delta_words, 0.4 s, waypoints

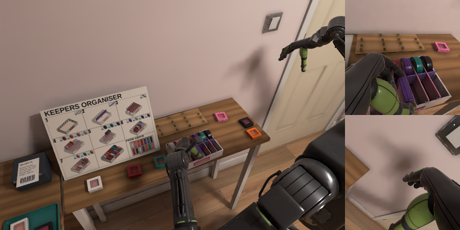R 540 543 909, 0 100 0, -54 0 84, 96, tips 15 -12 123, 21 106 124, 4 106 125, -13 107 122, -28 104 102. L 102 772 604, 64 71 29, 42 -1 -91, 37, tips 15 -11 124, 15 -83 125, 7 -43 71, -10 -40 62, -22 -40 55. Base. Camera 1621, 0 69 73, 100 1 0

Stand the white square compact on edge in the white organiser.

R right 0 L left 41 up 23 near 13 tipnear 3 tipleft 7 open 1t500501500i500500500m500500503r500500503l501502503 B500500500
